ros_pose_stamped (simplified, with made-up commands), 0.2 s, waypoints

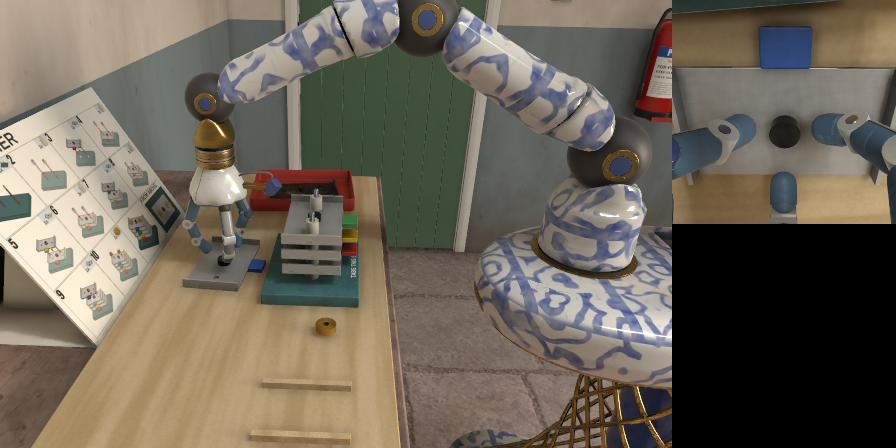R 653 -11 49, 0 0 -100, 56 83 0, 40, tips 0 -28 146, 24 14 146, -24 14 146. Base. Camera 440 758 487, 3 -89 -45, -100 -4 2
pose: {position: {x: 0.6532, y: -0.0109, z: 0.0492}, orientation: {x: 0.292, y: 0.957, z: 0.001, w: 0.002}}
gripper: {position: 0.0399}
thumb: {thumb_x: 0.0000, thumb_y: -0.0281, thumb_z: 0.1463}
index: {index_x: 0.0242, index_y: 0.0138, index_z: 0.1464}
middle: {middle_x: -0.0243, middle_y: 0.0137, middle_z: 0.1463}
base: {forward: 0.0000, left: 0.0000, turn_left: 0.000}

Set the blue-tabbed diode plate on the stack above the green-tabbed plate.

pose: {position: {x: 0.6533, y: -0.0109, z: 0.0424}, orientation: {x: 0.291, y: 0.957, z: 0.001, w: 0.002}}
gripper: {position: 0.0320}
thumb: {thumb_x: 0.0000, thumb_y: -0.0241, thumb_z: 0.1463}
index: {index_x: 0.0202, index_y: 0.0118, index_z: 0.1464}
middle: {middle_x: -0.0203, middle_y: 0.0117, middle_z: 0.1463}
base: {forward: 0.0001, left: 0.0000, turn_left: 0.000}
